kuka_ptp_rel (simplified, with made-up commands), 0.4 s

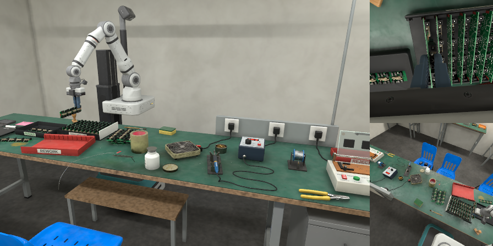R joints 112 22 119 0 39 -23, -104 -416 159, 0 -1 -100, 100 2 0, 8. Torso joints 466. Base. Camera 1118 -1779 569, -31 90 -30, 94 33 0

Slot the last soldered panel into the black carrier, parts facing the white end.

PTP_REL {A1 4.56, A2 5.69, A3 0.38, A4 0.70, A5 -6.05, A6 -5.61}
GRIP(0.4)
